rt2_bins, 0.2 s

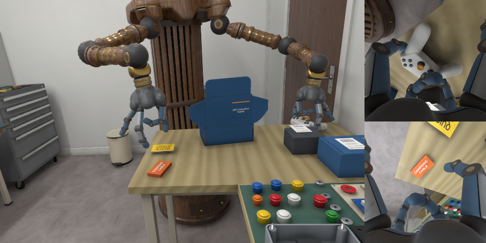R 743 -464 144, 10 10 -99, 70 70 14, 102, tips 0 -148 155, 75 0 179, 0 -26 113, -74 0 179. L 745 290 42, -4 -15 -99, 26 95 -15, 104, tips 0 149 154, 72 1 180, 0 25 113, -72 0 180. Base. Camera 1510 -675 440, -88 36 -31, 40 91 -8

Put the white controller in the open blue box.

0 128 128 128 128 128 128 122 128 128 128 128 128 128 128 128 128 128 128 128 128 128 156 128 128 128 120 128 128 128 128 128 128 128 128 128 128 128 128 128 128 128
